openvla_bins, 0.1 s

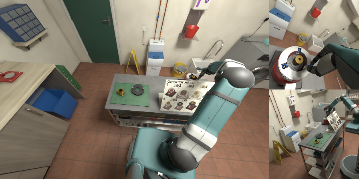R 605 -117 836, 0 57 82, 59 -66 46, 2, tips 15 34 124, 16 57 126, 6 44 65. Base. Camera 796, 0 -57 -82

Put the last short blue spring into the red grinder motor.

128 128 129 128 128 128 1 129 129 128 128 128 128 128 128 129 128 128 128
